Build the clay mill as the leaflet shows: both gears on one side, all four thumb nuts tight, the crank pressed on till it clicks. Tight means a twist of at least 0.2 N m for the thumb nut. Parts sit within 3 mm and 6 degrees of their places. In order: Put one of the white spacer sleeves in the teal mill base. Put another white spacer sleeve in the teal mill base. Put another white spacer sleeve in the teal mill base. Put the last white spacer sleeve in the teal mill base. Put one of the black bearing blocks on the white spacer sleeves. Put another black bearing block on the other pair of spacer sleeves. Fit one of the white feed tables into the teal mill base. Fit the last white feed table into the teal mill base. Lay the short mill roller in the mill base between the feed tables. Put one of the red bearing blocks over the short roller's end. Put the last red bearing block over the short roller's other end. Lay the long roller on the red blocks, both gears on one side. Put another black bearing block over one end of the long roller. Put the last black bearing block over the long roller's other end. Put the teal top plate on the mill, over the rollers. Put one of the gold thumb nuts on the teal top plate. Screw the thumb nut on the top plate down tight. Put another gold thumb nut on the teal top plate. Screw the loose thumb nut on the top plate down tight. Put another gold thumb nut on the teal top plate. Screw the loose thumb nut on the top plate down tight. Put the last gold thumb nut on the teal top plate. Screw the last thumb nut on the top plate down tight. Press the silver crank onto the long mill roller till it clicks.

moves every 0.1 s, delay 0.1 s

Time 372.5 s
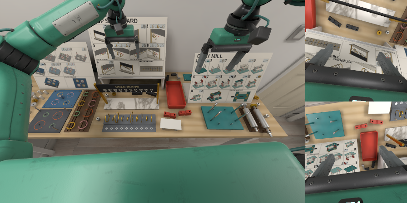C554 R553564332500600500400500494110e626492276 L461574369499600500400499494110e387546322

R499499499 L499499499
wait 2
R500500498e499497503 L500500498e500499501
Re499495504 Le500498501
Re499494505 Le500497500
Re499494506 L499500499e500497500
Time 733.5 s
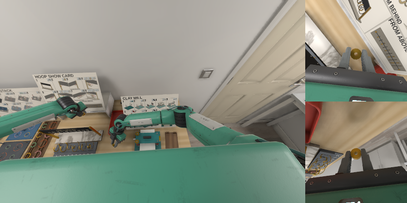C554 R429692292466581453582502443024e538623314 L367668341476594525566497575026e338576255

R515485502510474504500
R519483503512468504500
R520481504512465505500
R520481505513465505500
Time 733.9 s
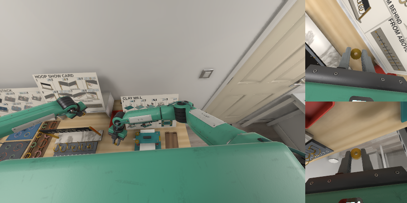C554 R435687293478587455597512478024e537615320 L367668341476594525566497575026e338576255

R520480505513466505500
R519481505513465504500
R519481506513465504500
R519481506513465505500
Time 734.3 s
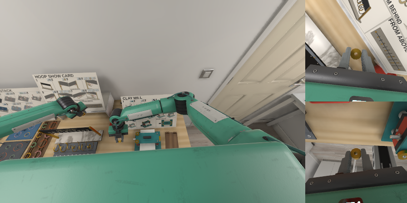C554 R443678296494594467591519537024e537604326 L367668341476594525566497575026e338576255

R519481506512465505500
R518481506512466505500
R518480507513466505500
R518480507512465505500
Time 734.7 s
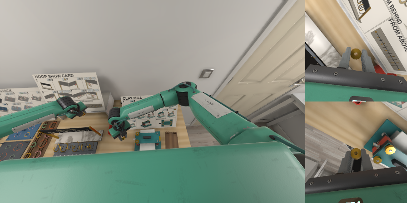C554 R450671299499598481564515575024e538593332 L367668341476594525566497575026e338576255

R518482506510465506500
R519485505507465507500
R521489505503464508500e523480510
R521491504498464509500e529485508
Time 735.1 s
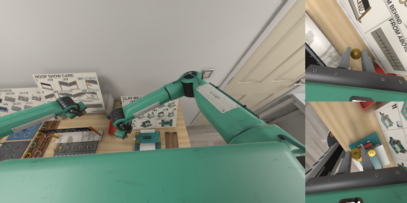C554 R458664302495600494509507599024e546583337 L367668341476594525566497575026e338576255

R523494504494465510500e535492505
R524497503491465510500
R525498502490465509500
R525498502489465509500
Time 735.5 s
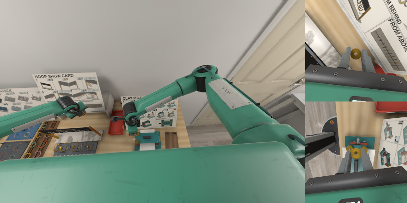C554 R466662304488597481464514592024e561580338 L366668341476594525566497575026e338576255

R525498502489465509500
R526498502489465510500
R526497503490465510500
R527498502490465509500
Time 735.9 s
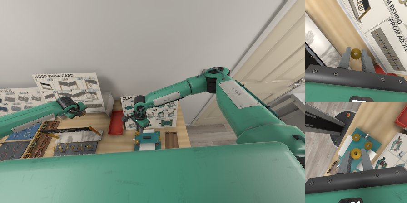C554 R477662306490591460422518560024e572583337 L366668341476594525566497575026e338576255

R528498503490464509500
R528498503489464509500
R527499504489465508500
R526501503489464507500
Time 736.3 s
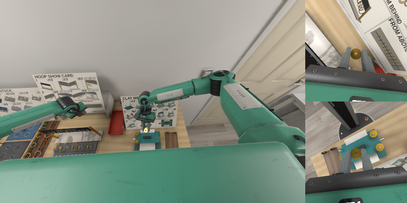C554 R490661307506582443401510504024e575586335 L366668341476594525566497575026e338576254

R523505503489464505500e481503502
R520510503489464502500
R515514503490464498500
R511518502491464495500
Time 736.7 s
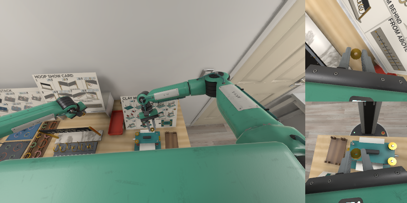C554 R497664309530574440409503458024e565589336 L366668341476594525566497575026e338576254

R509520501491464494500
R507521502492465493500
R506518503494471494500
R504513502496479496500
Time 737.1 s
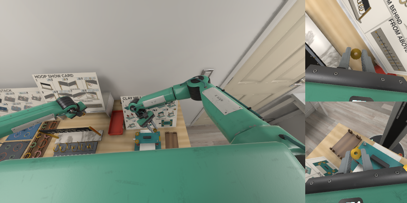C554 R501673310564562454441501419024e546594333 L366668341476594525566497575026e338576254

R503507501498488498500
hold
hold
hold
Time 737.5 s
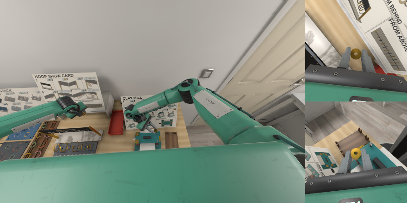C554 R501676311572559463454500411024e542595332 L367668341476594525566497575026e338576255

R507503496
R512508493500501501500
R510509494
R505507497
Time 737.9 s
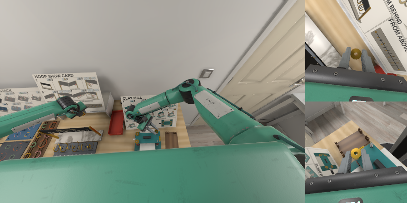C554 R504678309571559462453500412024e545596332 L366668341476594525566497575026e338576255

R501506499
R500505499
R501503499
R501501499500500500500
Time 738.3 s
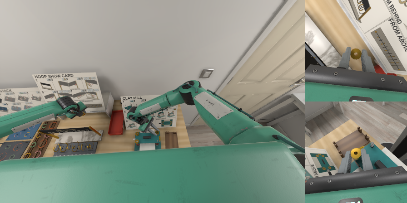C554 R504681309571559462453500412024e544597331 L366668341476594525566497575026e338576255

hold
R501499499
hold
hold
R501502499
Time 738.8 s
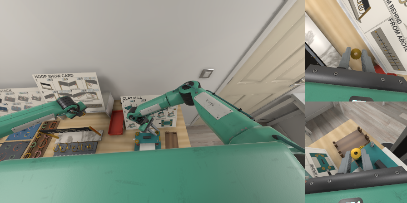C554 R504681309571559462453500412024e544597331 L366668341476594525566497575026e338576255

R501505499500500500515
R501504499500500500514
hold
hold
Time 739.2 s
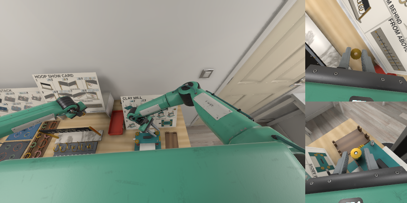C554 R504682309571559462453500412038e544598331 L366668341476594525566497575026e338576255

R502500498501500501500
R502501498504500507500
R502501499507500512500
R502501499508500515500
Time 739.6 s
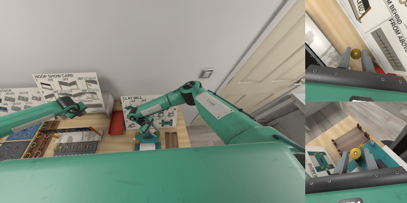C554 R505683309566567465453500412038e548596332 L367668341476594525566497575026e338576255

R501501499508500517500e525486508
R501501499509500517500
R501501499509500516500
R500501499508500516500
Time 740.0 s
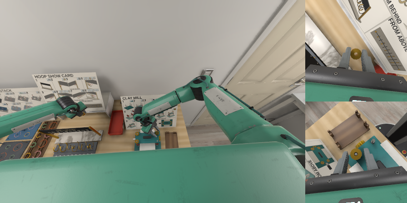C554 R504684309547585475453500412038e559591335 L366668341476594525566497575026e338576254

R500500500509500517500
R501500499509500517500
R501500499509500517500
R500499499508500517500
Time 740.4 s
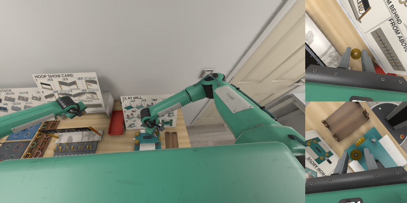C554 R504684309522597489454500411038e571589335 L366668341476594525566497575026e338576255

R500499499508500516500
R500499499508500515500
R500499499508500514462
R500499499505500509500
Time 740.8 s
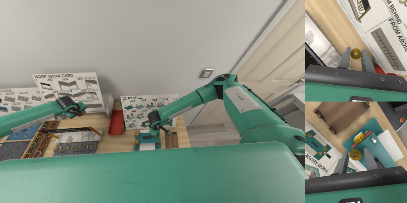C554 R503683310501600500454500411025e583588333 L366668341476594525566497575026e338576255

hold
hold
hold
hold
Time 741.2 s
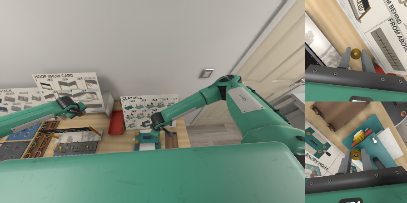C554 R503683309500600500453500411024e585589332 L366668341476594525566497575026e338576254

R501501498500504500500
R501501498500523500500
R500501498500544500500
R500501498500555500500
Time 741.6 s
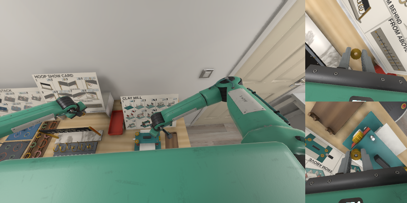C554 R503683310500600500421500438024e587593330 L366668341476594525566497575026e338576254

R500501498500557501500
R500501498500557500500
R500501498500557500500
R500501498500557501500
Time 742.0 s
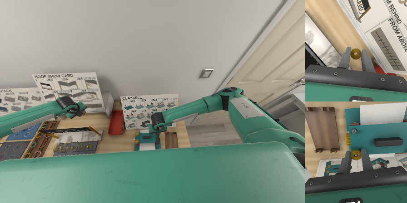C554 R503684310500600500400500506024e592603323 L366668341476594525566497575026e337576254

R500501498500557501500
R500501498499557500500
R499501498499557501500
R499501498500557501500
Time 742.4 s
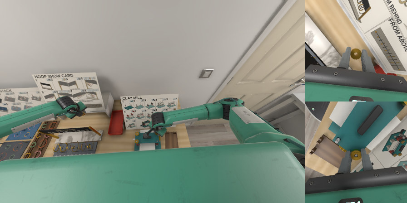C554 R503684310500600500437500578024e595614315 L366668341476594525566497575026e337576255

R499501498500557500500
R499500498500557501500
R499500498500557501500
R499500498500557500500
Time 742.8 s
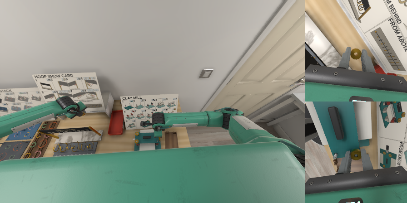C554 R503684310500600500525500597024e596624305 L366668341476594525566497575026e337576255

R499500498500557501500
R499500499500557501500
R499500499500557500500e493525469
R499500499500557500500e493519476
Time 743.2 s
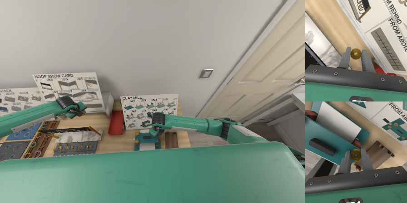C554 R503684310500600500588500547024e595634294 L366668341476594525566497575026e337576255

R499500499500557501500e496508491
R499500499500557501500e498504497
R499500499499557500500e498501500
R499500499499557500500e498501499
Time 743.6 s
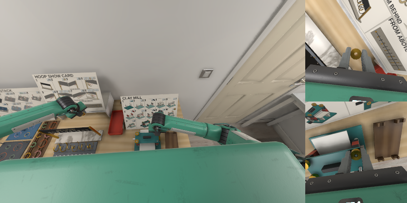C554 R503684310500600500597500477024e594636291 L366668341476594525566497575026e337576255

R499500499500554501500e499499502
R499500499500535501500
Re499499503
hold
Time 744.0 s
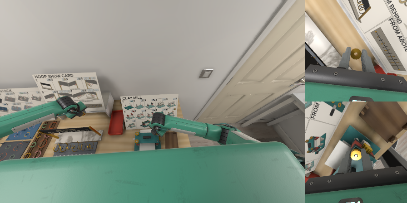C554 R503684310500600500573500432024e594636291 L366668341476594525566497575026e337576255

hold
R499500499500500500514
R499500499500500500512
hold
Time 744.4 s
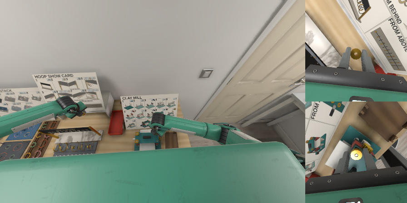C554 R503684310500600500573500432036e594636292 L366668341476594525566497575026e338576255

hold
R502499498500496501500
R502499498500477501500
R502500499500455500500
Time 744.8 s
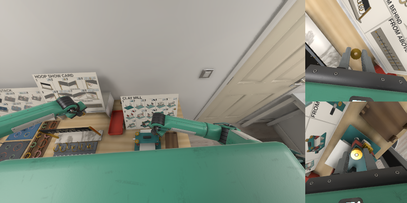C554 R503684310500600500587501450036e595634293 L366668341476594525566497575026e338576255

R501500500500444500500
R501499500500442500500
R501499499500442500500
R501499498500442500500
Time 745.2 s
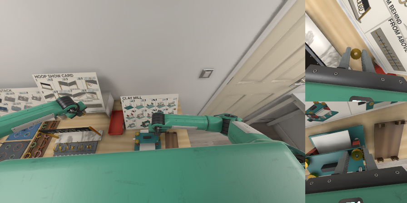C554 R503684309500600500595500533036e596625304 L366668341476594525566497575026e338576255

R502499499500442500500e499473526
R502499499500442501500
R501499499499442501500
R501500499499442500500
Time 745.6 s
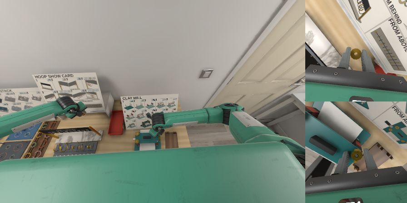C554 R503684309500600500537500593036e595614314 L366668341476594525566497575026e338576255

R501499500500442500500
R501499499500442500500e492473522
R501499498500442501500
R501499499500442501500
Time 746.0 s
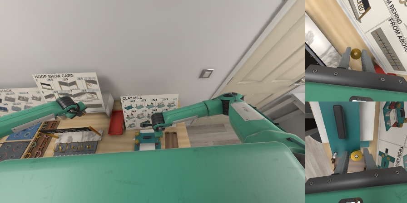C554 R503684309500600500464500593036e592603323 L366668341476594525566497575026e338576255

R502499499500442500500
R501499499500441500500e485472519
R501500499500442500500
R501499499500442500500
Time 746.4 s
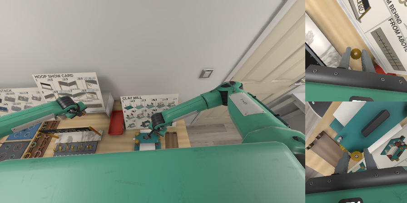C554 R503684309500600500403499523036e586592330 L366668341476594525566497575026e338576255

R502499499500442500500
R501499499500442500500
R501499499500442500500e478471513
R501499499500446500464e481476510
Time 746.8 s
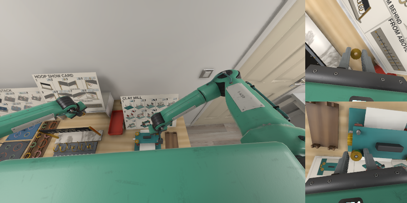C554 R503684309499600500418500442036e579581336 L366668341476594525566497575026e338576255

R502499499500465499500e491488505
R502500499
hold
R501499499500504500500
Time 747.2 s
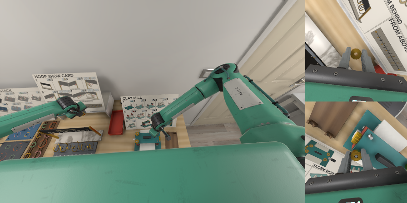C554 R503684309500600500432500427024e577578337 L366668341476594525566497575026e338576255

R501499499500524500500
R501499499500546500500
R501499499500556500500
R501499499500558500500
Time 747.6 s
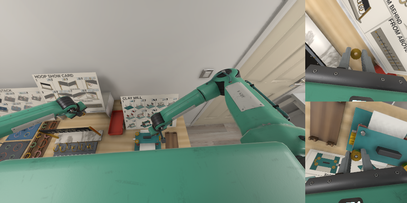C554 R503684309500600500404500473024e583586334 L366668341476594525566497575026e338576254

R501499499500558500500
R501499499500558500500
R501499499500558500500
R501499499500558500500
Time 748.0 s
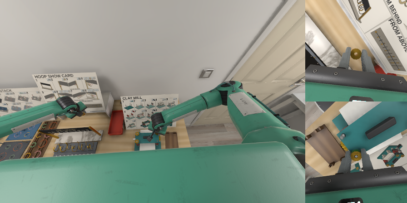C554 R503684309500600500423500563024e589598327 L366668341476594525566497575026e338576254

R501499499500559500500
R502499498500559500500
R502499498500558500500
R502499498500558500500
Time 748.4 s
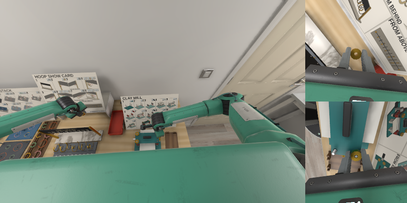C554 R503684309500600500498500600024e594609319 L366668341476594525566497575026e338576254

R502499498500558500500e505522482
R502499498500558500500
R501499498500558500500
R501499497500558500500
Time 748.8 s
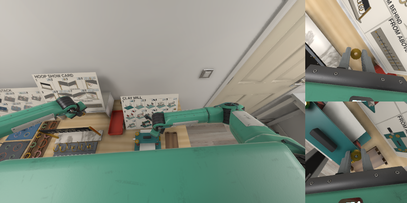C554 R503684310500600500574500567024e596618310 L366668341476594525566497575026e338576254

R501499497500558500500
R501499497500558500500
R501499497500558500500
R500499497500558500500
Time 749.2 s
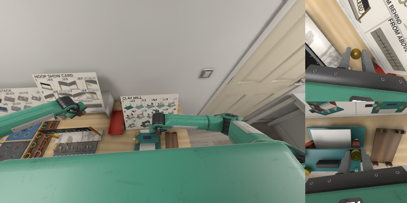C554 R504684310500600500600500499024e597629299 L366668341476594525566497575026e338576254

R500498497499558500500
R500498497499554500500
R500498497499534500500
R500498497500513500500
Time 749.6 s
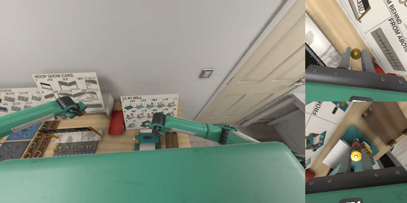C554 R504684310500600500574500433024e594637288 L366668341476594525566497575026e338576255

hold
hold
R499498497500499501515
R499498497500499501512
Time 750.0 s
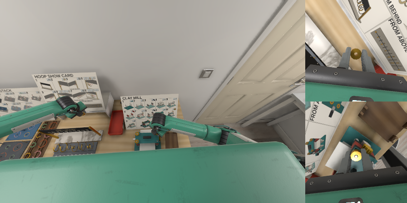C554 R504684310500600500573500431034e594638288 L366668341476594525566497575026e338576254

hold
R500499499500499500500
R500500500500495500500
R500500499500476500500
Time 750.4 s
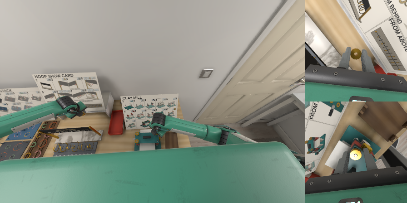C554 R503684310500600500577500436036e594637289 L366668341476594525566497575026e338576255

R501499499500455500500e506479527
R502499499500444500500
R502499499500442500500
R501499499500442500500
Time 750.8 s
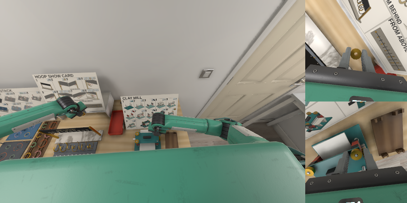C554 R503684309500600500600500501036e596629300 L366668341476594525566497575026e338576255

R501499499500441501500
R501499499500442501500
R502499499500442500500
R501499499500442500500
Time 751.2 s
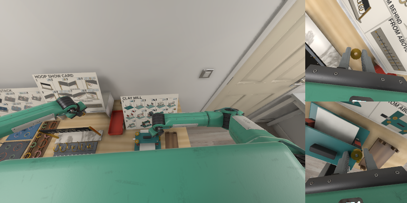C554 R503684310500600501564500577036e596619310 L366668341476594525566497575026e338576255

R501499499499442500500e494473525
R501499499499442500500
R501499499500442500500
R501499499500442500500
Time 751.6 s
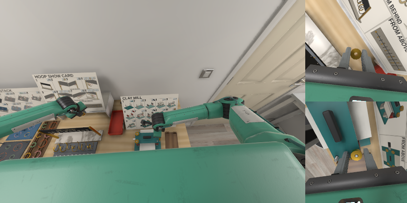C554 R503684309500600500484500599036e593608320 L366668341476594525566497575026e338576255

R502499499500442500500
R502499499500442501500e489472519
R501499499499442501500
R501499499500442500500
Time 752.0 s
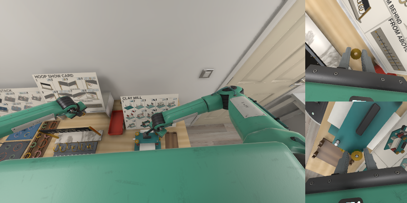C554 R503684309500600500410500544036e589597328 L366668341476594525566497575026e338576255

R501499499500442500500
R501499499500442500500
R501499500500442500500
R501499499500442500500e478471514
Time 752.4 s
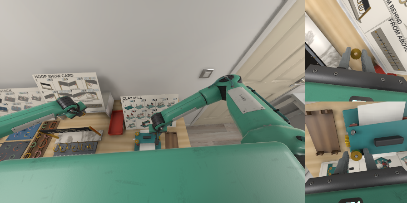C554 R503684309499600500404499470036e583586334 L366668341476594525566497575026e338576255

R501499499500446500464
R502499499500465500500
hold
hold
